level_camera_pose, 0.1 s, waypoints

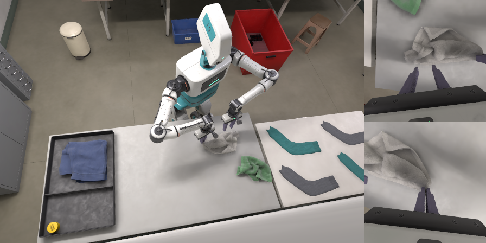R 230 1376 553, 4 100 -8, -84 -1 -55, 4. L 409 1352 647, 5 99 -10, -91 0 -42, 45. Base. Camera 1429, 6 89 45, 100 -7 0
R557844388504600492416499445004 L602838412505599490409500458045 B500500500

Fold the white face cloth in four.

R558844388504600492417499444000 L601844409501600497407500463045
